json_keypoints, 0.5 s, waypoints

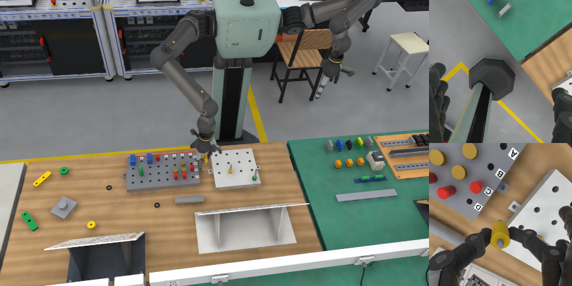R 598 -246 133, 0 0 -100, -65 76 0, 15, tips 0 -17 144, 23 77 145, 0 15 146, -23 79 144. L 404 329 353, 0 0 -100, 72 -69 0, 126, tips 0 76 145, 23 -74 147, 0 -74 147, -23 -74 147. Base. Camera 1535 -375 1379, -63 11 -77, 13 99 4
{"right": {"points": [597.8, -246.7, 252.5, 609.1, -259.9, 132.5, 586.4, -233.1, 132.5], "thumb": [0.0, -17.5, 143.9], "index": [23.0, 77.4, 144.8], "middle": [0.0, 15.4, 145.7], "ring": [-23.0, 79.4, 144.2]}, "left": {"points": [404.3, 329.4, 473.3, 457.0, 279.0, 353.2, 351.3, 379.8, 353.4], "thumb": [0.0, 75.7, 144.9], "index": [23.0, -74.1, 146.5], "middle": [0.0, -74.1, 146.5], "ring": [-23.0, -74.1, 146.5]}, "base": [0.0, 0.0, 0.000]}

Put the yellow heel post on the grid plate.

{"right": {"points": [590.3, -370.0, 235.9, 596.7, -377.8, 115.9, 583.6, -362.3, 115.9], "thumb": [0.0, 3.7, 134.3], "index": [23.0, 77.5, 144.8], "middle": [0.0, -16.7, 128.7], "ring": [-23.0, 77.1, 145.1]}, "left": {"points": [404.5, 328.5, 474.2, 457.3, 278.3, 354.1, 351.6, 379.1, 354.3]}, "base": [0.0, -0.1, 0.000]}
